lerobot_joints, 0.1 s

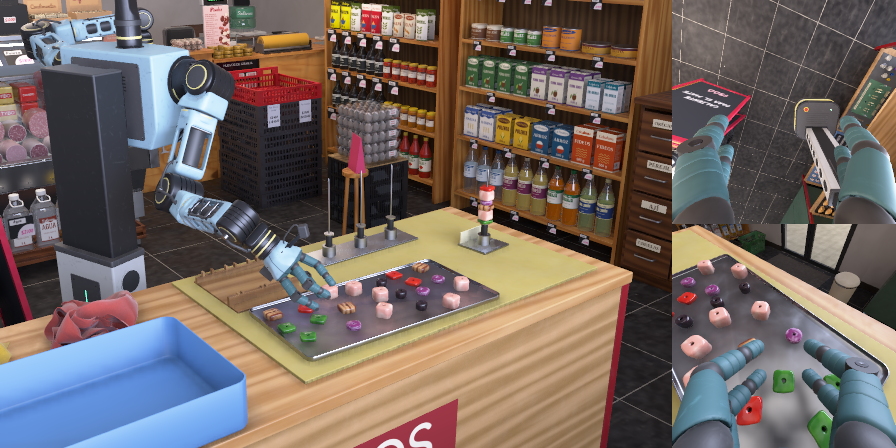R joints -28 -3 113 92 63 -65 41, -121 -681 77, 30 -70 -65, -92 -40 0, 40, tips 19 -28 131, 19 28 131, -19 28 131, -19 -28 131. L joints 123 75 -111 111 102 -98 126, 418 341 303, 0 0 -100, 0 -100 0, 112, tips 19 66 131, 19 -66 131, -19 -66 131, -19 66 131. Torso joints 822. Base. Camera -1313 -1493 751, 79 51 -34, 55 -84 0
{"right_j1.pos": -28.0, "right_j2.pos": -2.9, "right_j3.pos": 112.9, "right_j4.pos": 91.9, "right_j5.pos": 63.2, "right_j6.pos": -64.6, "right_j7.pos": 40.6, "right_grip.pos": 36, "right_thumb_x.pos": 18.6, "right_thumb_y.pos": -28.2, "right_thumb_z.pos": 130.6, "right_index_x.pos": 18.6, "right_index_y.pos": 28.2, "right_index_z.pos": 131.1, "right_middle_x.pos": -18.6, "right_middle_y.pos": 28.1, "right_middle_z.pos": 131.0, "right_ring_x.pos": -18.6, "right_ring_y.pos": -28.0, "right_ring_z.pos": 131.0, "left_j1.pos": 123.4, "left_j2.pos": 74.6, "left_j3.pos": -110.6, "left_j4.pos": 110.9, "left_j5.pos": 102.2, "left_j6.pos": -97.9, "left_j7.pos": 125.5, "left_grip.pos": 100, "left_thumb_x.pos": 18.6, "left_thumb_y.pos": 66.1, "left_thumb_z.pos": 131.0, "left_index_x.pos": 18.6, "left_index_y.pos": -66.1, "left_index_z.pos": 131.0, "left_middle_x.pos": -18.6, "left_middle_y.pos": -66.1, "left_middle_z.pos": 131.0, "left_ring_x.pos": -18.6, "left_ring_y.pos": 66.1, "left_ring_z.pos": 131.0, "t1.pos": 821.7, "forward.pos": 0.0, "left.pos": 0.0, "turn_left.pos": 0.0}

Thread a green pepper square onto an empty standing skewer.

{"right_j1.pos": -27.7, "right_j2.pos": -3.0, "right_j3.pos": 112.7, "right_j4.pos": 91.8, "right_j5.pos": 62.9, "right_j6.pos": -64.2, "right_j7.pos": 40.6, "right_grip.pos": 36, "right_thumb_x.pos": 18.6, "right_thumb_y.pos": -28.2, "right_thumb_z.pos": 130.6, "right_index_x.pos": 18.6, "right_index_y.pos": 28.3, "right_index_z.pos": 131.1, "right_middle_x.pos": -18.6, "right_middle_y.pos": 28.1, "right_middle_z.pos": 131.0, "right_ring_x.pos": -18.6, "right_ring_y.pos": -28.0, "right_ring_z.pos": 130.9, "left_j1.pos": 123.4, "left_j2.pos": 74.6, "left_j3.pos": -110.6, "left_j4.pos": 110.9, "left_j5.pos": 102.2, "left_j6.pos": -98.0, "left_j7.pos": 125.5, "left_grip.pos": 100, "left_thumb_x.pos": 18.6, "left_thumb_y.pos": 66.1, "left_thumb_z.pos": 131.0, "left_index_x.pos": 18.6, "left_index_y.pos": -66.1, "left_index_z.pos": 131.0, "left_middle_x.pos": -18.6, "left_middle_y.pos": -66.1, "left_middle_z.pos": 131.0, "left_ring_x.pos": -18.6, "left_ring_y.pos": 66.1, "left_ring_z.pos": 131.0, "t1.pos": 821.7, "forward.pos": 0.0, "left.pos": 0.0, "turn_left.pos": 0.0}
